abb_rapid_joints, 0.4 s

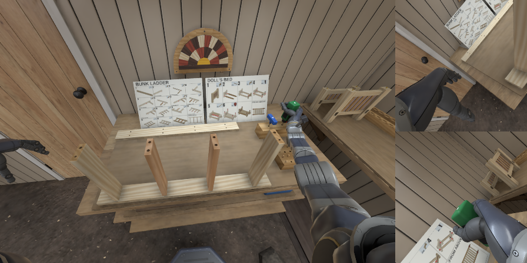R joints 34 62 -36 3 14 37 107, 760 -543 1023, 95 31 9, 29 -95 14, 0, tips 19 33 124, 20 50 115, 4 36 105, -10 39 109, -25 54 105. L joints 84 65 -43 75 75 -95 -41, 419 548 1063, 0 0 -100, -95 30 0, 94, tips 15 8 124, 21 -102 126, 4 -101 125, -12 -102 121, -28 -100 105. Torso joints 622. Base. Head -4 45. Camera 116 -6 1486, 70 -5 -71, -7 -100 0
T_ROB_R: MoveAbsJ [33.8,62.5,-36.4,2.7,13.9,36.8,106.5], vmax, fine, tool0;
T_ROB_R: g_MoveTo 0.0;
T_ROB_R: Set_thumb [19.5,33.2,124.4];
T_ROB_R: Set_index [20.2,50.2,115.1];
T_ROB_R: Set_middle [4.4,36.3,105.3];
T_ROB_R: Set_ring [-10.3,38.5,108.7];
T_ROB_R: Set_little [-25.2,53.6,104.9];
T_ROB_L: MoveAbsJ [83.7,64.7,-43.0,75.0,74.5,-95.3,-40.9], vmax, fine, tool0;
T_ROB_L: g_MoveTo 94.2;
T_ROB_L: Set_thumb [15.1,7.8,124.3];
T_ROB_L: Set_index [20.7,-101.7,125.5];
T_ROB_L: Set_middle [3.8,-100.9,125.0];
T_ROB_L: Set_ring [-12.5,-102.1,121.4];
T_ROB_L: Set_little [-27.7,-100.0,104.7];
Set_torso [622.1];
Set_base [0.0,0.0,0.0];
Set_head [-4.0,44.9];

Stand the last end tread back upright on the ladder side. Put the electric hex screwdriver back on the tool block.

T_ROB_R: MoveAbsJ [34.0,62.3,-36.5,3.3,13.9,36.0,106.5], vmax, fine, tool0;
T_ROB_R: g_MoveTo 23.8;
T_ROB_R: Set_thumb [16.7,15.5,124.4];
T_ROB_R: Set_index [21.8,71.5,122.8];
T_ROB_R: Set_middle [5.4,62.0,117.9];
T_ROB_R: Set_ring [-9.3,62.5,117.0];
T_ROB_R: Set_little [-26.0,72.1,108.1];
T_ROB_L: g_MoveTo 94.4;
T_ROB_L: Set_thumb [15.0,8.2,124.4];
T_ROB_L: Set_index [20.7,-101.7,125.6];
T_ROB_L: Set_middle [3.8,-100.5,125.2];
T_ROB_L: Set_ring [-12.4,-102.2,121.2];
T_ROB_L: Set_little [-28.1,-101.0,104.6];
